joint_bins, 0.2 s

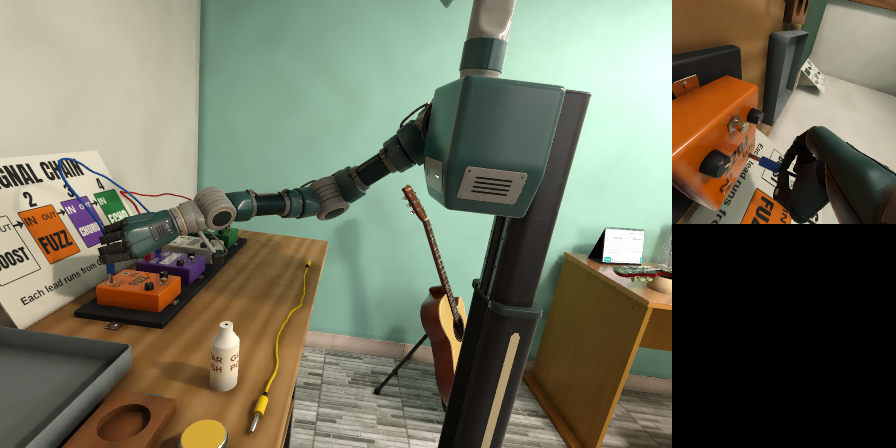R joints 46 18 -59 76 23 -22 -50, 716 64 110, 91 -4 -41, 4 100 -1, 0, tips 18 37 106, 19 54 108, 6 43 72, -10 40 64, -22 39 58. Torso joints 751. Base. Camera 290 716 399, -1 -97 -26, -99 -2 12

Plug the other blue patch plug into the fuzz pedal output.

127 127 128 126 127 130 128 1 128 130 127 128 126 127 128 128 126 128 128 126 128 128 128 128 128 128 128
